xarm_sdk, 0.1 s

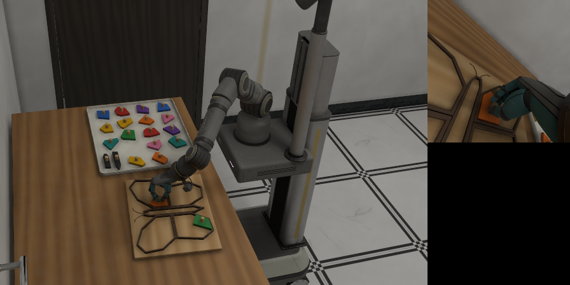R 498 315 838, 4 -4 -100, 89 -45 5, 6, tips 13 30 105, 20 48 106, 6 50 106. Base. Camera 794 1642 2053, -27 -76 -59, -96 29 6
arm.set_servo_cartesian([497.9, 315.3, 837.9, 177.0, 0.7, 63.3])
arm.set_gripper_position(65)
arm.move_thumb(13.0, 30.3, 104.6)
arm.move_index(20.4, 48.4, 105.7)
arm.move_middle(5.9, 49.6, 105.5)
base.move(0.0, 0.0, 0.0)

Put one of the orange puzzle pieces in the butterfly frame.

arm.set_servo_cartesian([497.8, 316.2, 839.1, 177.0, 0.7, 63.4])
arm.set_gripper_position(86)
arm.move_thumb(13.1, 29.6, 104.4)
arm.move_index(20.2, 49.0, 105.5)
arm.move_middle(5.9, 51.1, 105.5)
base.move(0.1, 0.0, 0.0)
